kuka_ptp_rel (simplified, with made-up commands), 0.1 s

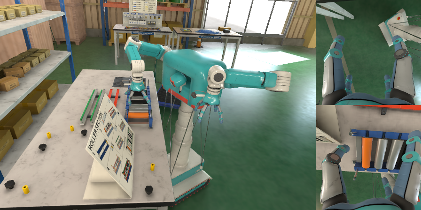R joints 110 22 -90 76 -67 79 54, 455 27 1005, 0 1 -100, -94 -33 -1, 109, tips 0 -61 123, 96 0 109, 0 61 124, -96 0 109. L joints 96 116 -79 133 -66 92 -41, 275 420 1066, 0 0 -100, 21 -98 0, 126, tips 0 73 123, 73 0 123, 0 -73 123, -73 0 123. Torso joints 425. Base. Camera 976 961 1586, -51 -70 -49, -83 56 6

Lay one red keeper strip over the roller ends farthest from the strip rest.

R: PTP_REL {A1 -0.53, A2 1.41, A3 0.32, A4 1.28, A5 -0.55, A6 0.12, A7 -3.77}
R: GRIP(94.4)
R: SET_thumb({thumb_x 0.0, thumb_y 2.1, thumb_z 0.6})
R: SET_middle({middle_x 0.0, middle_y -4.8, middle_z 0.8})
